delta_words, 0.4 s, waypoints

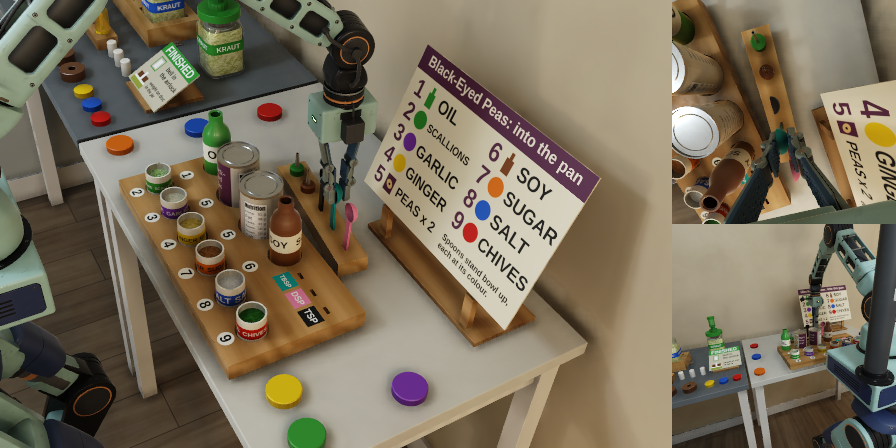R 46 835 1055, 0 100 0, 92 0 40, 14. Base. Camera 951, 3 65 76, 100 -5 0

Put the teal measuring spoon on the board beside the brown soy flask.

R left 3 up 60 near 8 ccw 1 close 5 B500500500
